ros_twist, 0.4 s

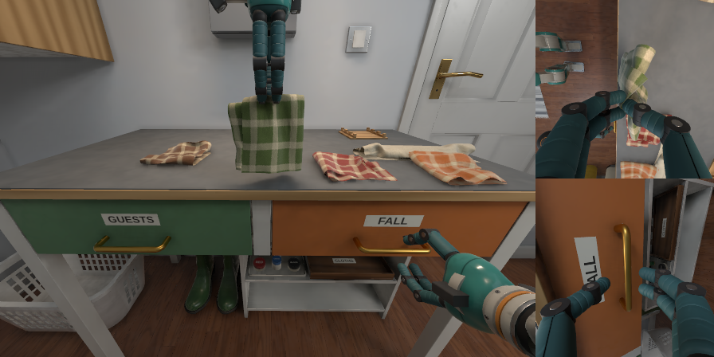R 456 -270 62, 91 -1 -42, -42 -1 -91, 36, tips 0 -27 145, 12 26 147, -12 25 146. L 522 -2 339, 1 0 -100, 100 -2 1, 0, tips 0 6 142, 12 -6 144, -12 -6 144. Base. Head 0 25. Camera 191 0 346, 91 0 -42, 0 -100 0

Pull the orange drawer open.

right_twist: {linear: {x: 0.009, y: 0.001, z: -0.005}, angular: {x: 0.01, y: 0.00, z: 0.00}}
right_gripper: {position: 0.032}
right_thumb: {thumb_x: 0.000, thumb_y: 0.008, thumb_z: -0.001}
right_index: {index_x: 0.000, index_y: -0.005, index_z: -0.001}
right_middle: {middle_x: 0.000, middle_y: -0.005, middle_z: 0.000}
left_twist: {linear: {x: 0.000, y: 0.000, z: 0.000}, angular: {x: 0.00, y: 0.00, z: 0.00}}
left_gripper: {position: 0.000}
left_thumb: {thumb_x: 0.000, thumb_y: 0.000, thumb_z: 0.000}
left_index: {index_x: 0.000, index_y: 0.000, index_z: 0.000}
left_middle: {middle_x: 0.000, middle_y: 0.000, middle_z: 0.000}
cmd_vel: {linear: {x: 0.000, y: 0.000}, angular: {z: 0.000}}
head: {pan: 0.00, tilt: 0.00}
